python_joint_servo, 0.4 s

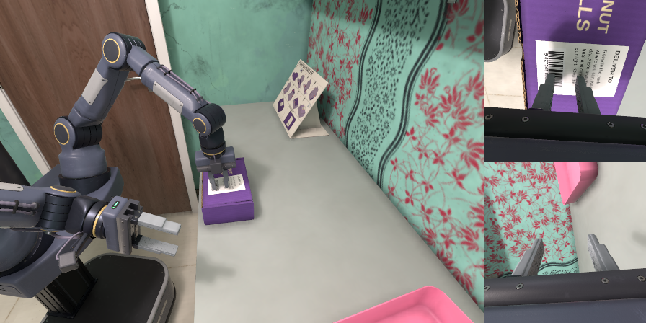R joints 29 25 43 131 25 -51 -139, 542 -185 1004, 96 0 -27, -27 0 -96, 60. L joints -14 46 0 77 -23 62 -50, 557 114 886, 3 1 -100, 96 26 3, 28. Torso joints 455. Base. Camera 737 -471 1402, -14 80 -58, 99 15 -4
right.servo_j([0.512, 0.430, 0.747, 2.279, 0.436, -0.898, -2.430])
right.gripper.move(0.060)
left.servo_j([-0.242, 0.796, -0.004, 1.351, -0.405, 1.084, -0.865])
left.gripper.move(0.028)
torso.move(0.455)
base.move(0.000, 0.000, 0.000)

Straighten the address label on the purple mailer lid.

right.servo_j([0.512, 0.431, 0.746, 2.278, 0.436, -0.898, -2.430])
left.servo_j([-0.239, 0.791, -0.002, 1.346, -0.402, 1.095, -0.871])
